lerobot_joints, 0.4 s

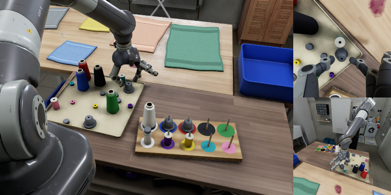R joints -33 73 -36 74 34 54 10, 708 117 883, 3 -3 -100, 76 -65 5, 44, tips 0 -35 176, 30 122 159, 0 33 178, -30 123 159. Torso joints 935. Base. Camera -98 -311 1620, 68 28 -68, 39 -92 0
{"j1.pos": -32.9, "j2.pos": 73.4, "j3.pos": -36.3, "j4.pos": 74.1, "j5.pos": 33.7, "j6.pos": 53.7, "j7.pos": 10.3, "grip.pos": 29, "thumb_x.pos": 0.0, "thumb_y.pos": -34.8, "thumb_z.pos": 175.5, "index_x.pos": 30.3, "index_y.pos": 122.0, "index_z.pos": 159.4, "middle_x.pos": 0.0, "middle_y.pos": 32.5, "middle_z.pos": 178.0, "ring_x.pos": -30.3, "ring_y.pos": 122.8, "ring_z.pos": 158.7, "t1.pos": 935.4, "forward.pos": 0.0, "left.pos": 0.0, "turn_left.pos": 0.0}

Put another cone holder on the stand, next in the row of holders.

{"j1.pos": -32.2, "j2.pos": 75.5, "j3.pos": -35.4, "j4.pos": 72.8, "j5.pos": 34.7, "j6.pos": 52.1, "j7.pos": 10.8, "grip.pos": 23, "thumb_x.pos": 0.0, "thumb_y.pos": -30.8, "thumb_z.pos": 175.5, "index_x.pos": 30.3, "index_y.pos": 125.8, "index_z.pos": 155.7, "middle_x.pos": 0.0, "middle_y.pos": 28.0, "middle_z.pos": 178.0, "ring_x.pos": -30.3, "ring_y.pos": 125.2, "ring_z.pos": 156.8, "t1.pos": 935.5, "forward.pos": 0.2, "left.pos": 0.0, "turn_left.pos": 0.0}
